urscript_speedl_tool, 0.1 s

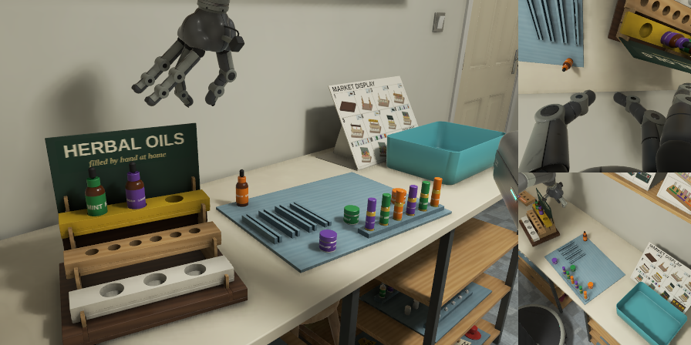R -124 150 889, -20 97 16, -79 -6 -61, 31, tips 0 -28 176, 30 122 159, 0 26 178, -30 123 159. Base. Camera 475, 0 34 94, 100 0 0

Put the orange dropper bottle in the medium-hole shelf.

speedl(in_tool([-0.057, -0.205, 0.093, -0.09, -0.10, -0.16]), a=5)
rq_move(204)
set_thumb([0.000, 0.000, 0.000])
set_index([0.000, 0.000, 0.000])
set_middle([0.000, 0.000, 0.000])
set_ring([0.000, 0.000, 0.000])
set_base([0.000, 0.000, 0.00])
